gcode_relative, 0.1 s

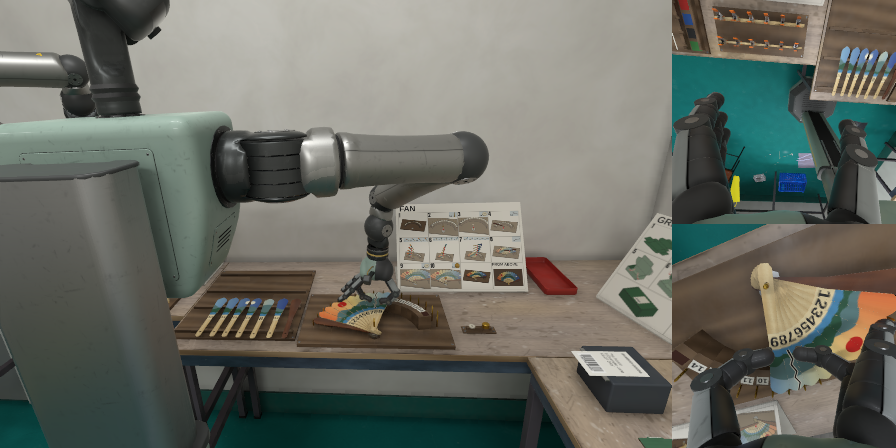R 415 -389 63, 1 5 -100, 23 97 5, 19, tips 0 -19 129, 23 97 134, 0 17 130, -23 102 129. L 417 358 416, -1 0 -100, 0 -100 0, 126, tips 0 76 145, 23 -74 147, 0 -74 147, -23 -74 147. Base. Camera -510 -392 632, 94 11 -33, 10 -99 -5

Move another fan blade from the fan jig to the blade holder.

T1 G91 G1 X-0.1 Y-2.0 Z-8.9 A0.0 B0.0 C0.0 S18.4
T2 G91 G1 X0.1 Y-0.4 Z0.1
